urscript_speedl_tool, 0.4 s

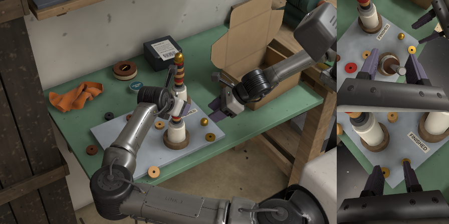R 138 1087 1126, -70 71 3, 4 0 100, 40. L 15 1020 1086, 39 71 59, 83 0 -55, 54. Base. Camera 1989, -1 69 72, 100 1 0

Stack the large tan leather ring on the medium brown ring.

speedl(in_tool([0.000, 0.000, 0.000, 0.00, 0.00, 0.00]), a=5) # right
rq_move(147) # right
speedl(in_tool([-0.008, -0.005, -0.029, -0.11, -0.05, 0.11]), a=5) # left
rq_move(83) # left
set_base([0.000, 0.000, 0.000])
